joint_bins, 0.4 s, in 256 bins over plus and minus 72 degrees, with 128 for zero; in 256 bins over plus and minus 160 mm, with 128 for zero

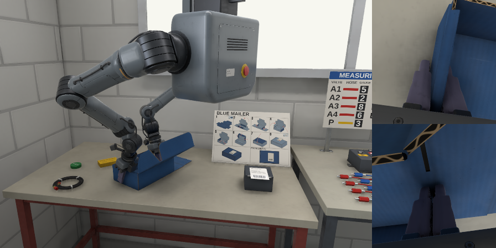R joints 69 14 -116 67 -66 8 -40, 404 -133 22, -33 -3 -94, 8 -100 0, 7. L joints 69 23 -122 97 -42 -46 -21, 421 112 26, 39 1 -92, 5 -100 1, 14. Torso joints 572. Base. Camera -552 822 599, 62 -74 -26, -77 -64 0

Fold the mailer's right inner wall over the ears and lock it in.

128 128 128 127 128 128 128 16 127 129 127 128 130 128 126 27 128 128 128 128
